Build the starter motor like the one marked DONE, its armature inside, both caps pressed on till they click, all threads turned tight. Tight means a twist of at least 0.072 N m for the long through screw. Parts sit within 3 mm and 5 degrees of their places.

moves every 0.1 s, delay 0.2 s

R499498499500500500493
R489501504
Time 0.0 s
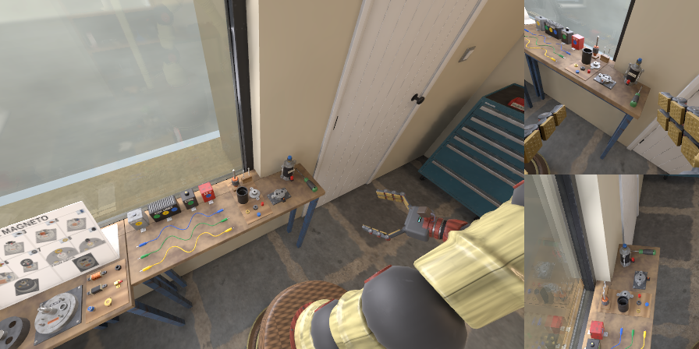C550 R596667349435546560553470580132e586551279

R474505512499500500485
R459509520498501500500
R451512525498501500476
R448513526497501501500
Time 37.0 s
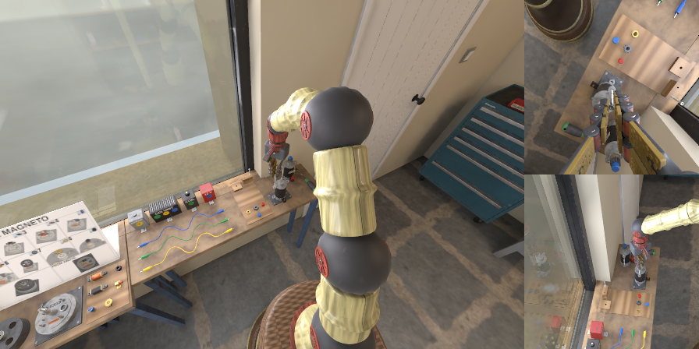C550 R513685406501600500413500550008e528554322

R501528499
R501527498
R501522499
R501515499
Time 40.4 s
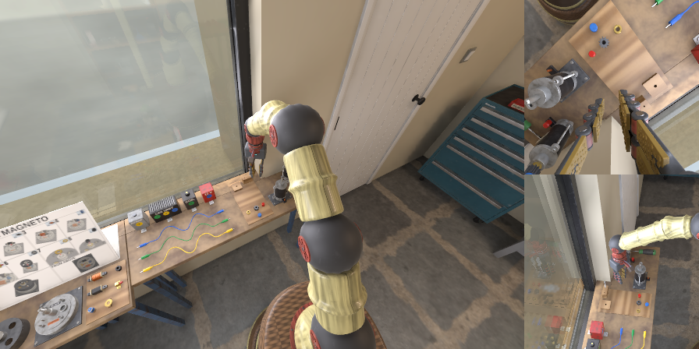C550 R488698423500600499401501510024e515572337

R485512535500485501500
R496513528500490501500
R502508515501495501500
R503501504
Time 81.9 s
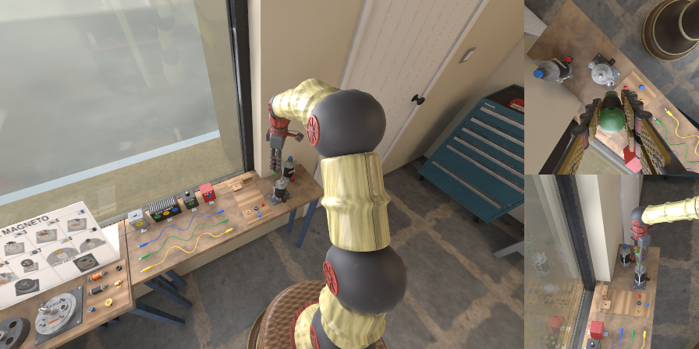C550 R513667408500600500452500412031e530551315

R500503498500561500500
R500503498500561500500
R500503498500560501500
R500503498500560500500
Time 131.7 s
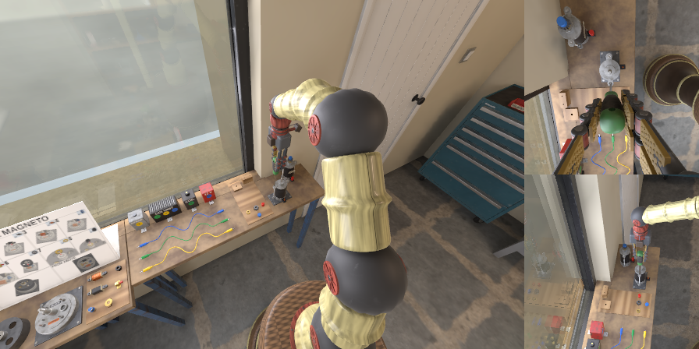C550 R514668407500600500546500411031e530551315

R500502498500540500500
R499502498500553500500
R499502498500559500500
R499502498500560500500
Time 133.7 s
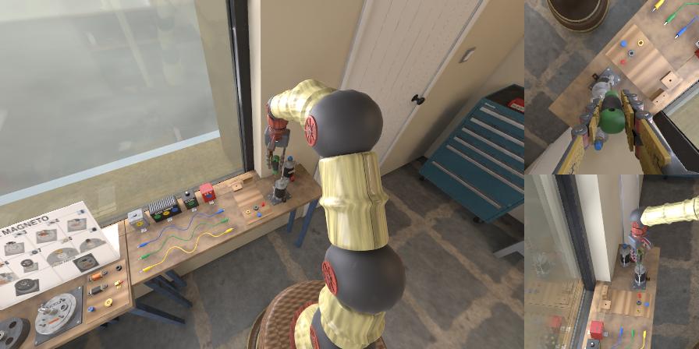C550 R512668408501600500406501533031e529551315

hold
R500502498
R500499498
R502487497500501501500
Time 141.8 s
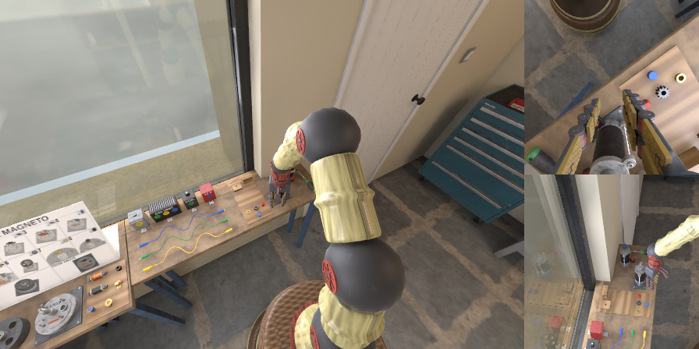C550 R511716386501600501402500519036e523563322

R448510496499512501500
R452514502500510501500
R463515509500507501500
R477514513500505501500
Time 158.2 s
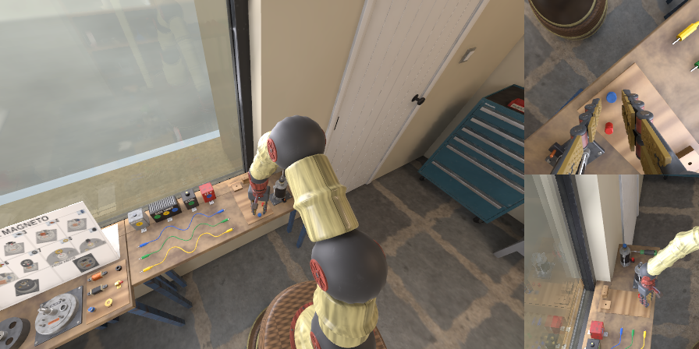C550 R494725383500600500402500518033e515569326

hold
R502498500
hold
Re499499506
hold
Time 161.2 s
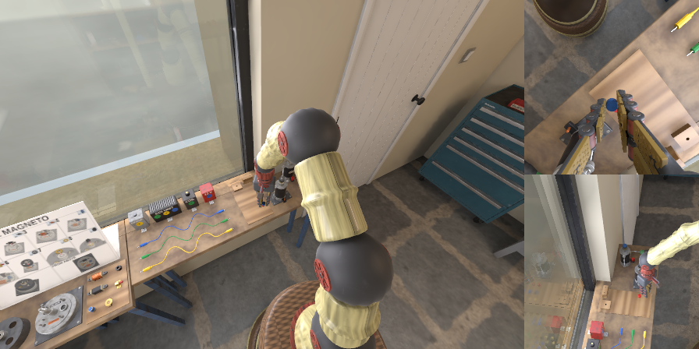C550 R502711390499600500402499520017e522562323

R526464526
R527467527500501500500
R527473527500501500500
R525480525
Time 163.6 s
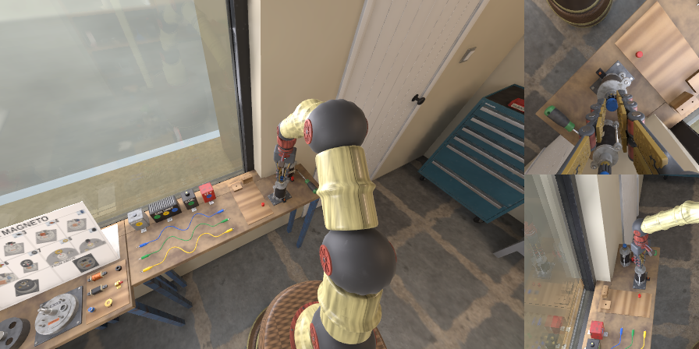C550 R522695412500600500403500523017e532562328

hold
hold
hold
hold
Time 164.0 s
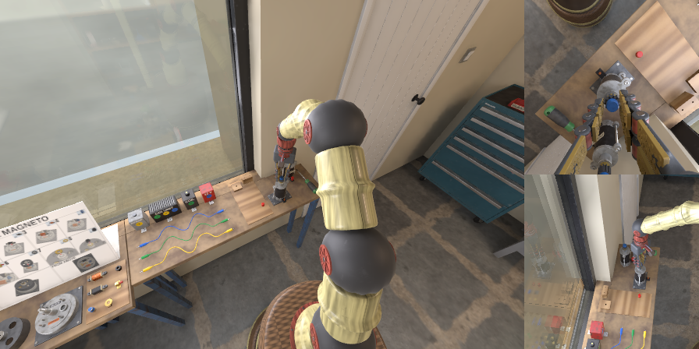C550 R522696412500600500403500523028e532563328

R501497498
R501491498
R500486499
R500488500
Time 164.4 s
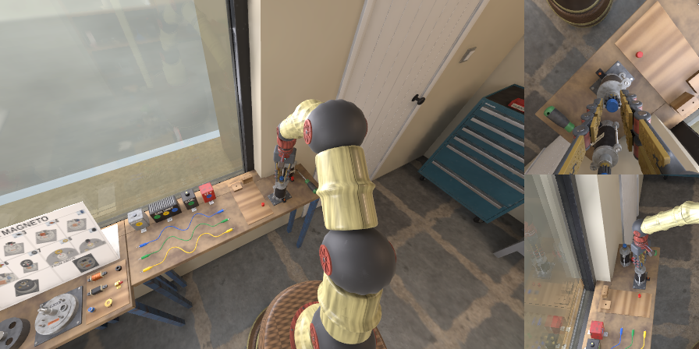C550 R522695411500600500403500523028e532562327

hold
hold
R501499499500500500472
hold
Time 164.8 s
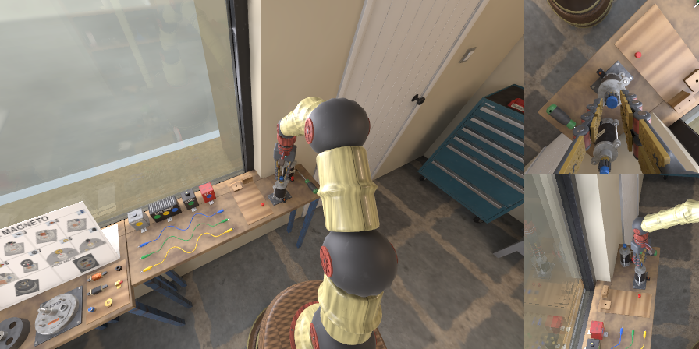C550 R522692412500600500403500523028e532561327

hold
hold
hold
hold
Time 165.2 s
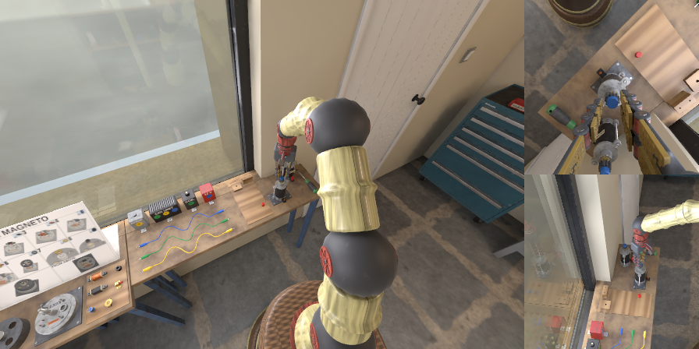C550 R522692411500600500403500523024e532561326

hold
hold
R500499499
R500502499
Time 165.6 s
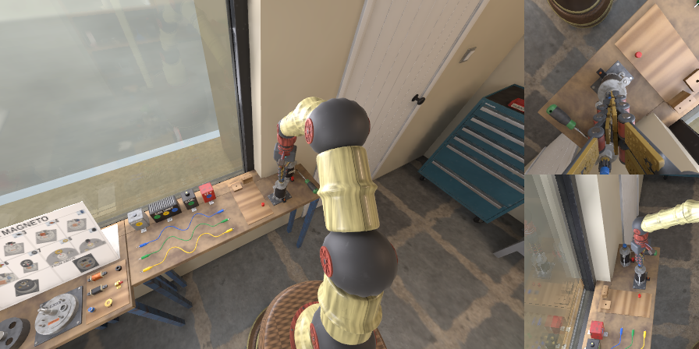C550 R522692411500600500403500523000e532561326

R500507499
R501510499
R501514498
R501518499500500500500
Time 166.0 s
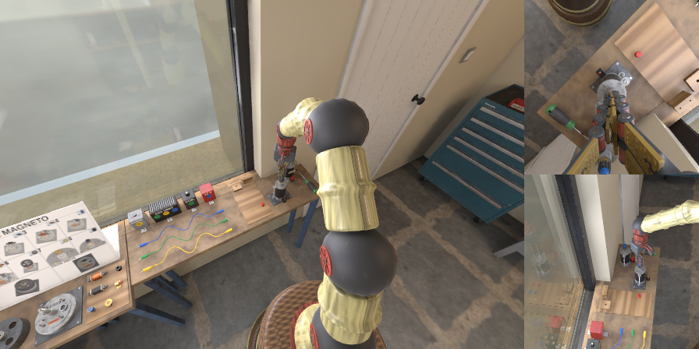C550 R522693412500600500403500523000e532562328

R501521499
R501522499
hold
hold
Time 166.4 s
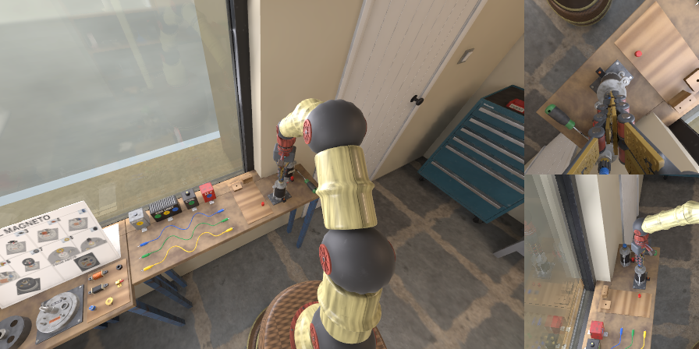C549 R521694415500600501403499523000e531563332

R501511498
R501502499
R501498499
R501495498500500500522
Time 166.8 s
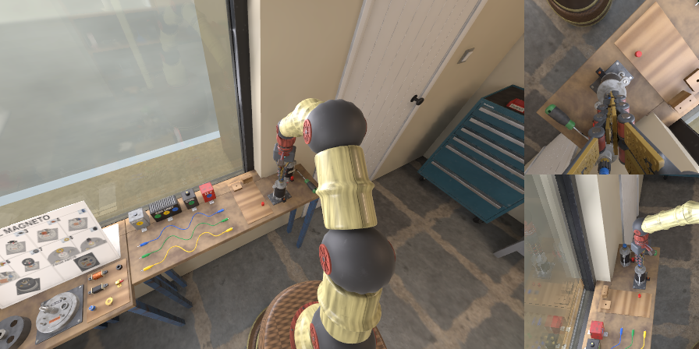C550 R522693413500600500403500523000e531562329

R501495496
R501495496501500500500
hold
hold
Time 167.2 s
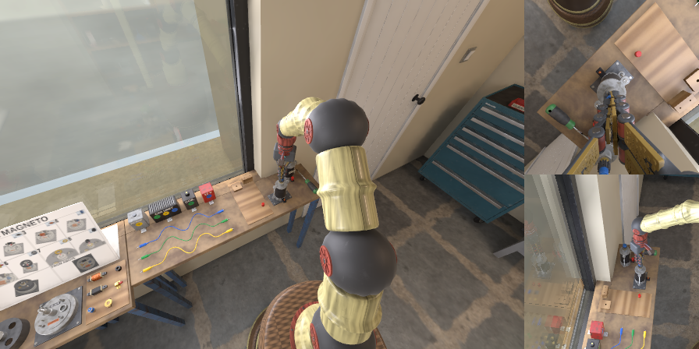C550 R522692411500600500403500523000e532561326

hold
hold
hold
R501498499
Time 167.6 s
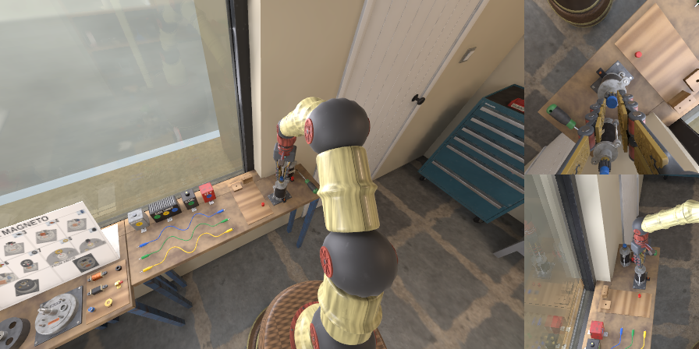C550 R522692411500600500403500523027e532561326

hold
R501499499
R501503499
R501507499
R500507499
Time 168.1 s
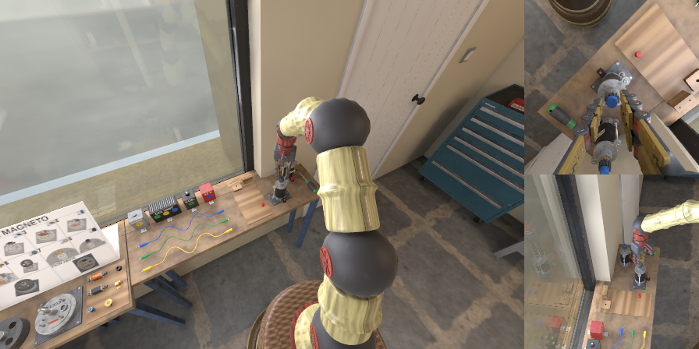C550 R522692412500600500403500523028e532561327

R500503499
R501500499
R501499498
R501499498500500500480
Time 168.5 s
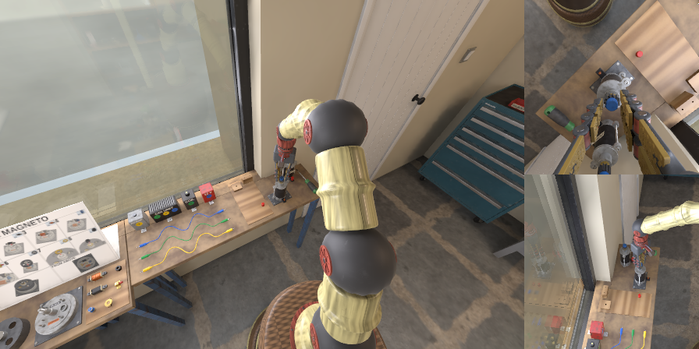C550 R522695411500600500403500523028e532562327

hold
hold
hold
hold
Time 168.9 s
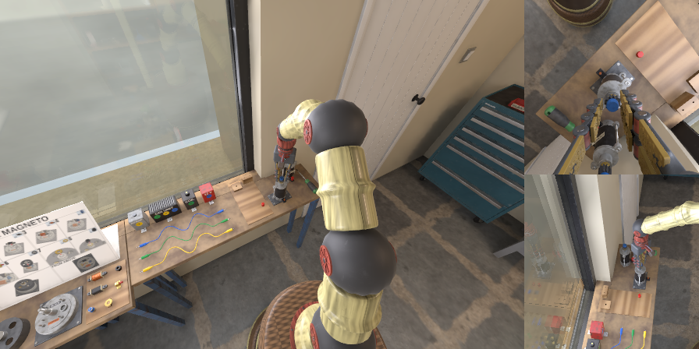C550 R522695411500600500403500523026e532562327

R501499499
hold
hold
hold
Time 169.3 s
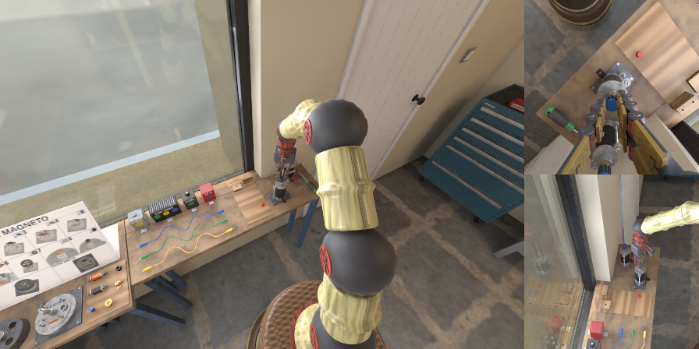C550 R522695411500600500403500523017e532562328

hold
R501498499
R501497499
R501496499
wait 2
R501497499
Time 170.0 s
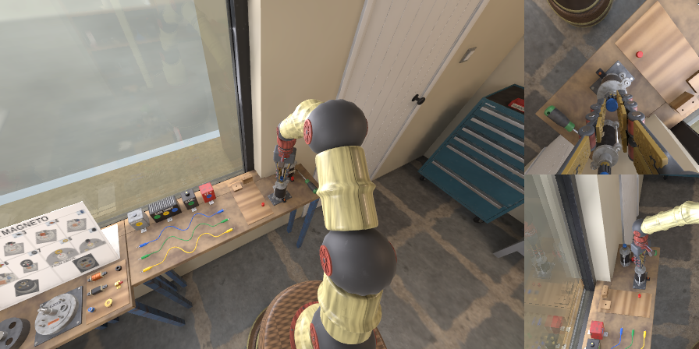C550 R522695411500600500403500523017e532562327

R501498499500500500511
hold
hold
hold
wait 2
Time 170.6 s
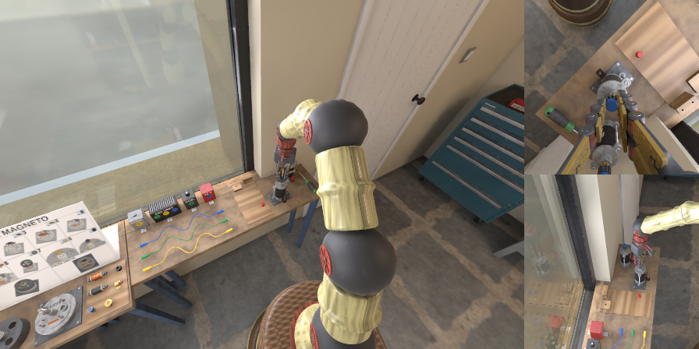C550 R522695411500600500403500523022e532562327

hold
R500499499
hold
hold
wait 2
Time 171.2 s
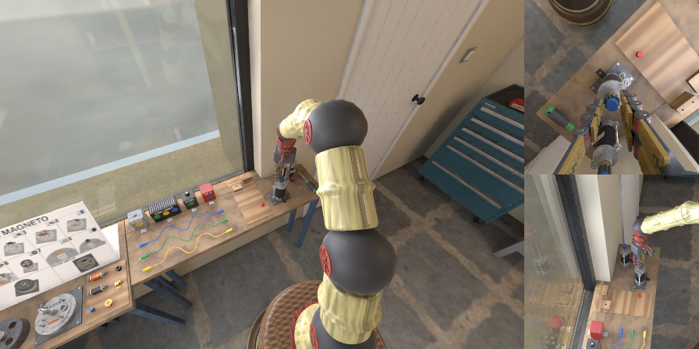C550 R522695411500600500403500523028e532562328

R501498498
hold
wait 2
R499485498501500500500
R496475496501499500500
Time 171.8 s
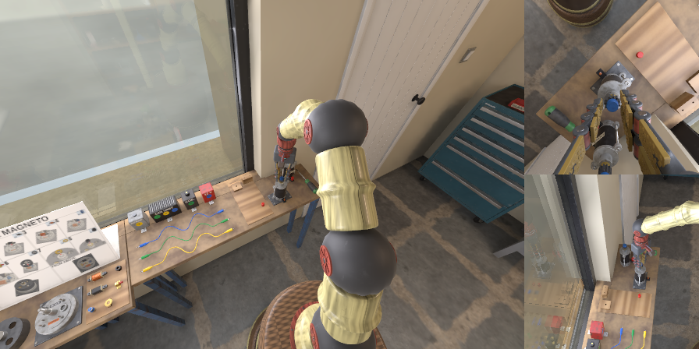C550 R522695411500600500403500523028e532562327

R487480490502498500500
R477498481503497499500
R470516478504496499500
R468528477505495499500
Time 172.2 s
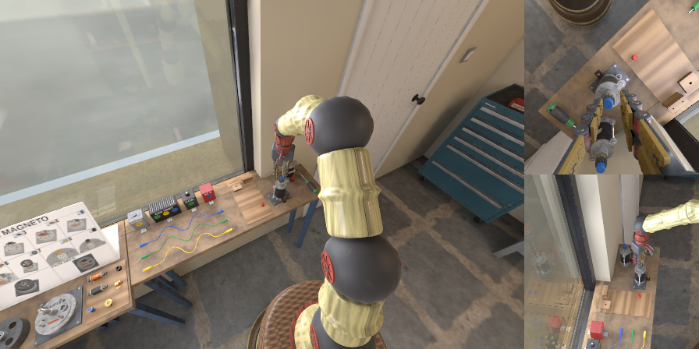C550 R516689407500600503402500521028e529557321

R471537478506494499500
R474540481506494500500
R479544484506495500500
R485545487505495500500
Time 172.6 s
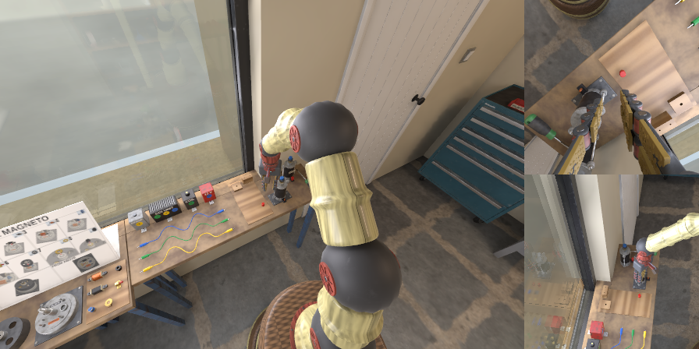C550 R504704399502599511401500513028e523560320

R491539492504496500500
R496529496503497501500
R500515498
R502504498
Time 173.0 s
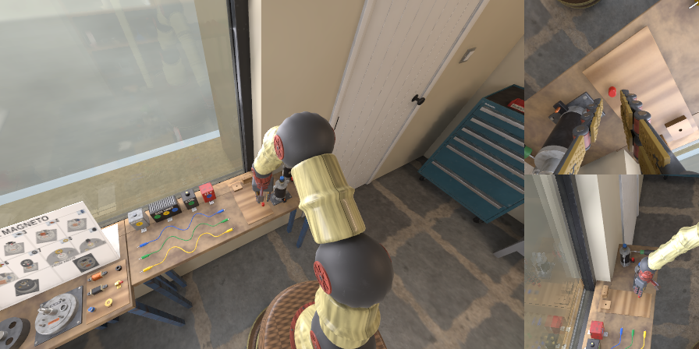C550 R499721395501599517400500507028e518568325

hold
hold
hold
hold
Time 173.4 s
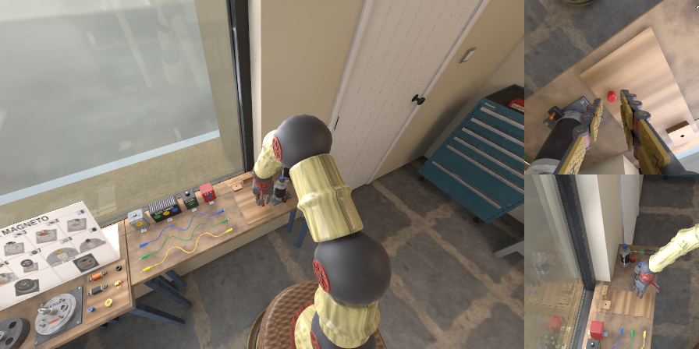C550 R499723395501598517400500507028e517568326

R501498500
R502498501
hold
hold
hold
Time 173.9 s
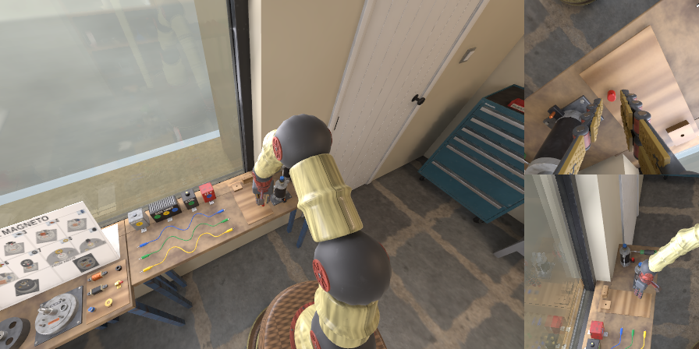C550 R499723396501599517400500507028e518569326

R500510499
R500521499500500500497
R501524499
R501517500
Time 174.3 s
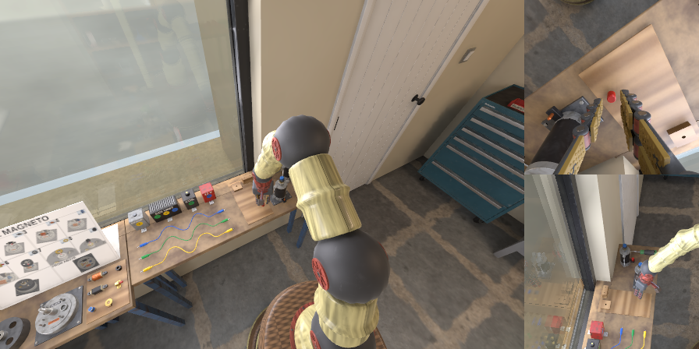C550 R499727396501599517400500507028e516572328

R502509499
hold
hold
R501499499501500500481
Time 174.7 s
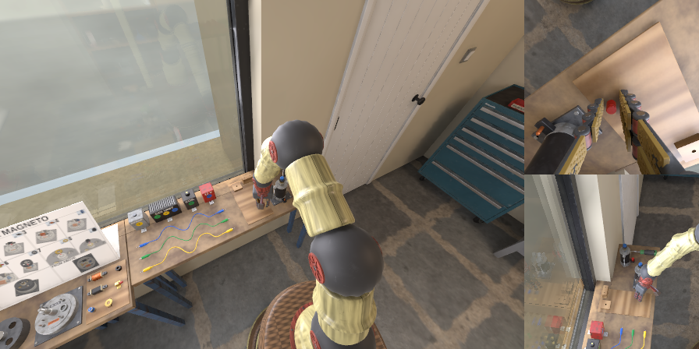C550 R499732396501599517400500507025e516575330

hold
R501499499
hold
hold
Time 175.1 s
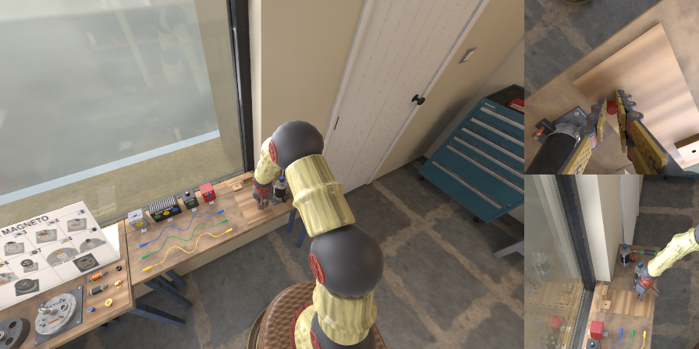C550 R499733396501598518400500507015e516575330

hold
hold
hold
R506486493500496500500
R512474488500490500500
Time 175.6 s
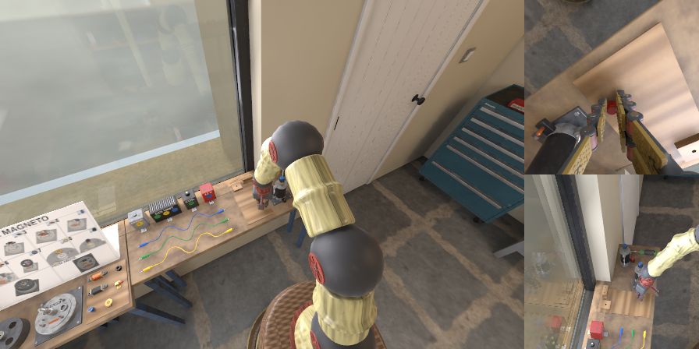C550 R499733396501598518400500507015e516575330

R523468488500482500500
R532471491499475500500
R536476497499472500500
R536480503499472500500
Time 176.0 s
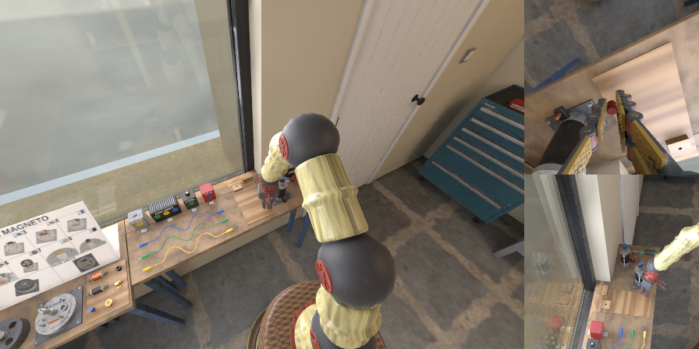C550 R508722392497598518402500482015e524565324

R537484507499471499500
R538485512500470499500
R533493516500475500500
R524502520500481500500
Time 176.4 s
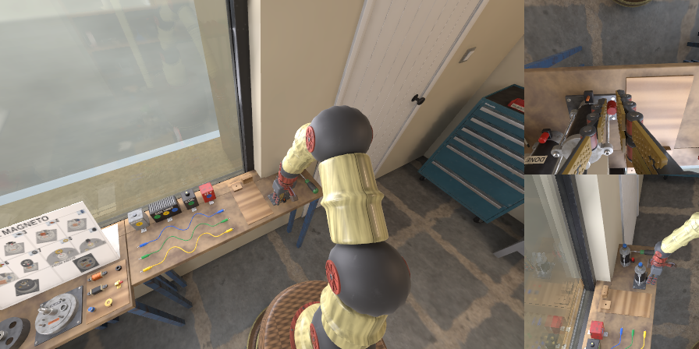C550 R522715394490598514417499444015e535562322

R512513515501489499500
R504519507501496499500
R499514500
R499504498
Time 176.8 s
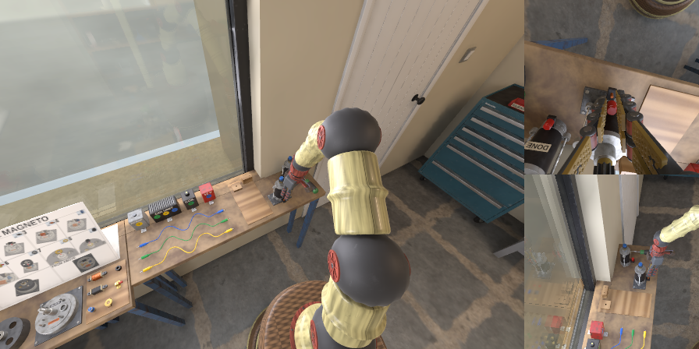C550 R529719400487599512429499430015e538568328

hold
hold
hold
hold
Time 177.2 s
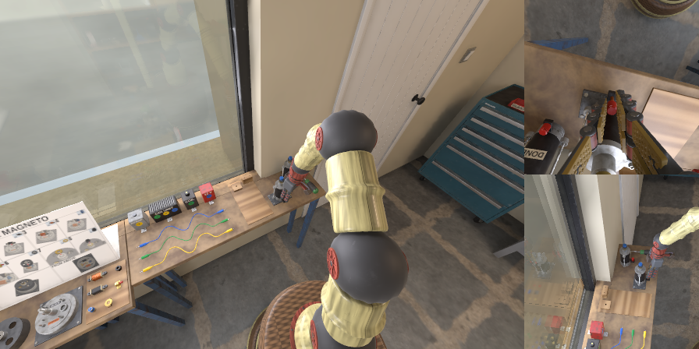C550 R529721400488598512429500430015e539568329

hold
R499498499
hold
hold
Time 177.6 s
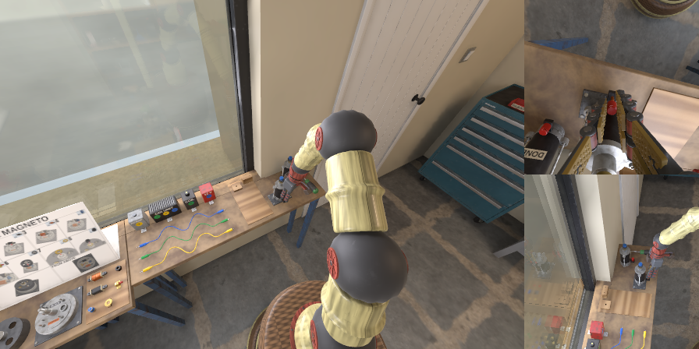C550 R529721400488598512429500430015e538568329

R500499499
hold
R500500499
R500504499
R499507499
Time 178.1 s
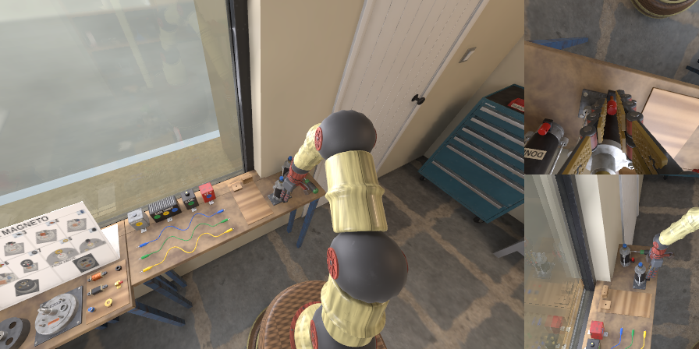C550 R528721400488598512429500430015e538569329

R499509499
R500508499
R501508498
R500508498500500500510
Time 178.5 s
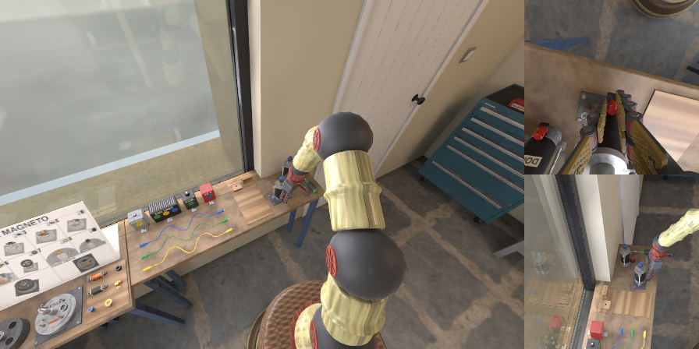C550 R528725401488599512429500430015e538571331

R500504499
hold
hold
hold
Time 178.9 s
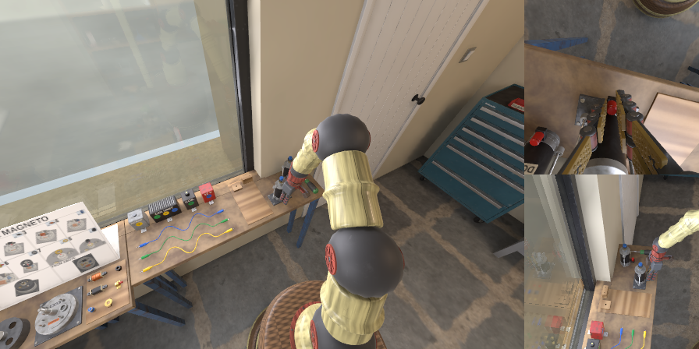C550 R528727400488598512429500430015e538572332

hold
hold
hold
R501495498
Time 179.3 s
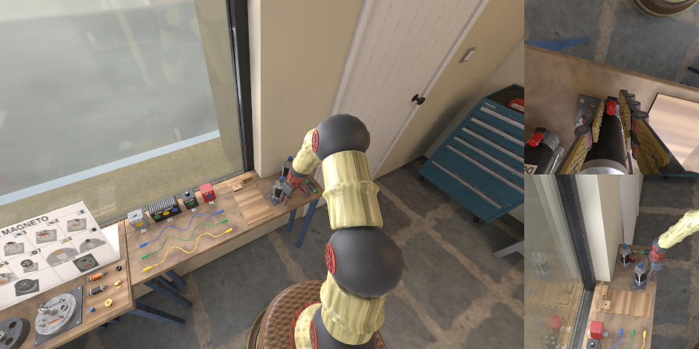C550 R528727400488599512429500430025e538573332

R502487498
R502483498
R501488499
hold
hold
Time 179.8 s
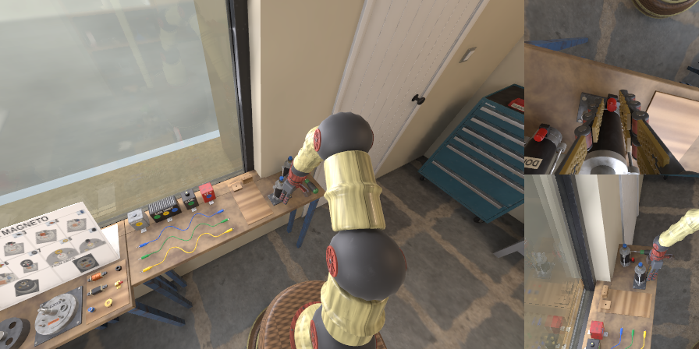C550 R529723400488598512429500430025e538569329

R500499499500499500475
hold
hold
hold
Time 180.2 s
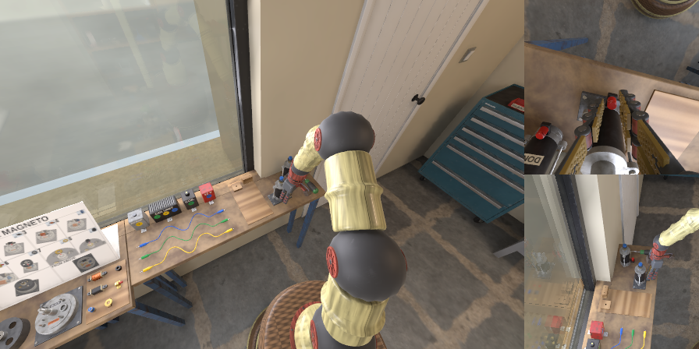C550 R529723400488599512429500429025e538570329

hold
hold
hold
hold
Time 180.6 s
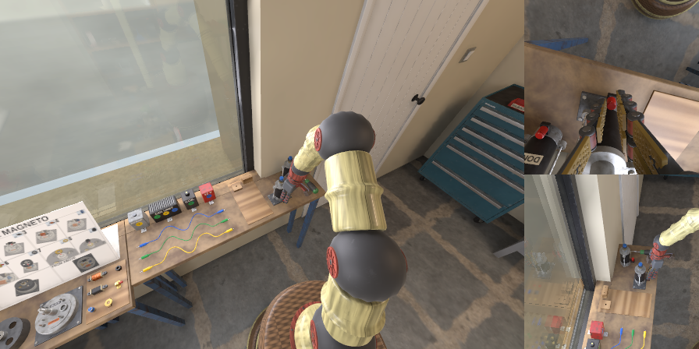C550 R529723400488599512429500429008e538570330

R500500499
R500503500
R500507500
R500510499
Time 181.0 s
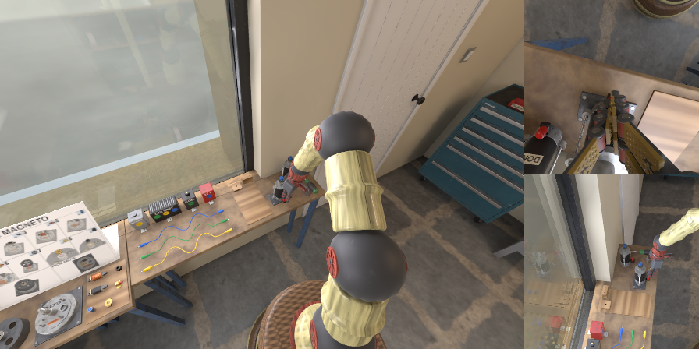C550 R529723400488599512429500429000e538570330

R500514499
R500518499
R500521499
hold
